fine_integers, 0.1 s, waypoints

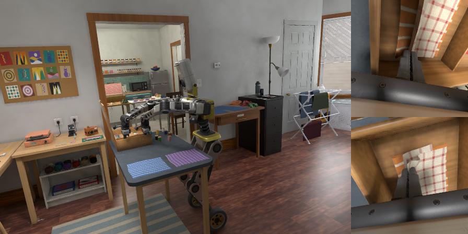R 623 -167 857, 10 -17 -98, 4 -98 18, 2. L 445 -172 856, 1 -34 -94, 4 -94 34, 2. Base. Camera 817 1611 1416, -35 -91 -21, -93 37 -7
62252,-16700,85750,29615,786,1376,194,44492,-17223,85569,27924,561,66,196,0,0,0

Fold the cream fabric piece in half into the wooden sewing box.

62198,-16059,85521,30150,984,1305,0,44480,-16887,85480,28276,801,37,0,52,0,-6
